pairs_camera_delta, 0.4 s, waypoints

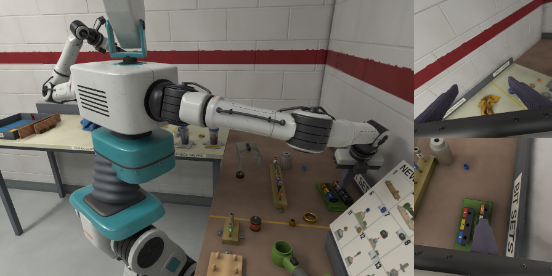R 486 165 909, 6 69 72, 99 2 -11, 0. L -404 -418 1282, 48 12 87, 75 45 -48, 128. Base. Camera 564, -2 -92 -38

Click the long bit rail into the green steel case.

R: position x=+0 y=+16 z=+6 rotation rx=+0.0 ry=-0.1 rz=+0.0 grip=+1 | L: position x=+0 y=+0 z=+0 | base forward=+0 left=+0 turn_left=+0.0
